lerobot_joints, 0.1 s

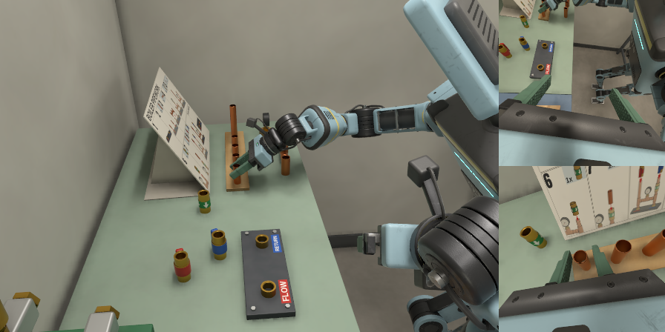R joints 82 51 -45 101 -145 62 41, 685 -330 56, 79 2 -61, 2 -100 -1, 38. L joints 105 64 -28 104 133 -102 141, 417 288 309, -8 -74 -66, -99 10 0, 110. Torso joints 303. Base. Camera 620 707 698, 2 -86 -52, -100 0 -3
{"right_j1.pos": 81.8, "right_j2.pos": 50.5, "right_j3.pos": -44.9, "right_j4.pos": 101.1, "right_j5.pos": -145.2, "right_j6.pos": 61.5, "right_j7.pos": 40.9, "right_grip.pos": 35, "left_j1.pos": 104.6, "left_j2.pos": 63.9, "left_j3.pos": -28.3, "left_j4.pos": 103.5, "left_j5.pos": 133.3, "left_j6.pos": -102.0, "left_j7.pos": 141.1, "left_grip.pos": 100, "t1.pos": 302.8, "forward.pos": 0.0, "left.pos": 0.0, "turn_left.pos": 0.0}

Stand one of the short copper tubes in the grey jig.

{"right_j1.pos": 81.8, "right_j2.pos": 50.5, "right_j3.pos": -44.9, "right_j4.pos": 101.1, "right_j5.pos": -145.2, "right_j6.pos": 61.5, "right_j7.pos": 40.9, "right_grip.pos": 0, "left_j1.pos": 104.7, "left_j2.pos": 63.9, "left_j3.pos": -28.3, "left_j4.pos": 103.5, "left_j5.pos": 133.3, "left_j6.pos": -102.0, "left_j7.pos": 141.1, "left_grip.pos": 100, "t1.pos": 302.8, "forward.pos": 0.1, "left.pos": -0.2, "turn_left.pos": 0.0}
